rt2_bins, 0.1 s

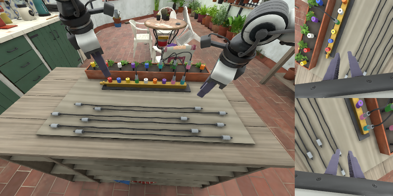R 484 -224 131, 29 2 -96, 80 -55 23, 25. L 537 166 193, 28 -5 -96, -86 -45 -23, 25. Base. Head 0 46. Camera 150 0 433, 70 0 -72, 0 -100 0

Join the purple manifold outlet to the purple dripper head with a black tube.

0 128 127 124 118 136 134 204 121 142 121 139 134 122 204 128 128 128 128 128
